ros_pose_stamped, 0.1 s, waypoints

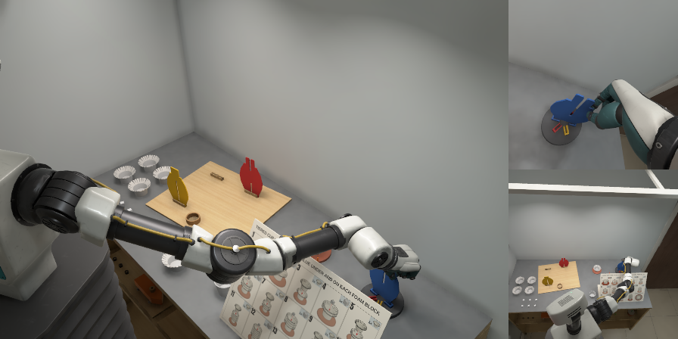R 375 -793 137, 15 3 -99, 72 -69 9, 0, tips 15 41 124, 16 54 125, 6 44 67, -9 40 59, -20 39 54. Base. Camera -564 -822 1117, 75 32 -58, 35 -94 -6
pose: {position: {x: 0.3746, y: -0.7928, z: 0.1369}, orientation: {x: 0.917, y: 0.392, z: 0.077, w: 0.015}}
gripper: {position: 0.0000}
thumb: {thumb_x: 0.0146, thumb_y: 0.0407, thumb_z: 0.1238}
index: {index_x: 0.0163, index_y: 0.0540, index_z: 0.1254}
middle: {middle_x: 0.0062, middle_y: 0.0438, middle_z: 0.0667}
ring: {ring_x: -0.0094, ring_y: 0.0402, ring_z: 0.0590}
little: {little_x: -0.0201, little_y: 0.0388, little_z: 0.0536}
base: {forward: 0.0000, left: 0.0000, turn_left: 0.000}

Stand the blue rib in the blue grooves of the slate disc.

pose: {position: {x: 0.3751, y: -0.7928, z: 0.1310}, orientation: {x: 0.916, y: 0.393, z: 0.077, w: 0.015}}
thumb: {thumb_x: 0.0159, thumb_y: 0.0488, thumb_z: 0.1209}
index: {index_x: 0.0177, index_y: 0.0464, index_z: 0.1228}
middle: {middle_x: 0.0061, middle_y: 0.0437, middle_z: 0.0665}
ring: {ring_x: -0.0096, ring_y: 0.0405, ring_z: 0.0586}
little: {little_x: -0.0198, little_y: 0.0393, little_z: 0.0539}
base: {forward: 0.0000, left: -0.0001, turn_left: 0.000}
